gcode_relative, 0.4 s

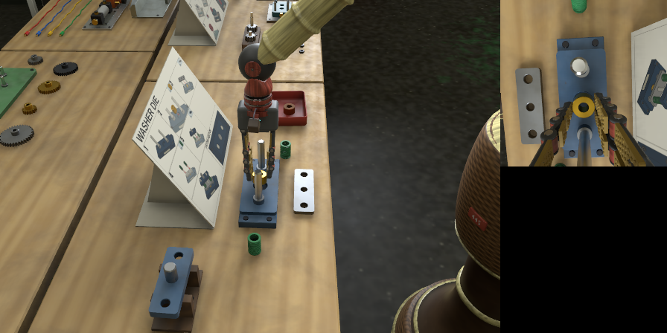R 662 -263 78, 4 12 -99, 92 -39 -1, 34. Camera 955 633 874, -22 -74 -64, -95 31 -3

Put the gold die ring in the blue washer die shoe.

G91 G1 X-0.8 Y0.0 Z-11.2 A0.0 B0.0 C0.0 S24.3
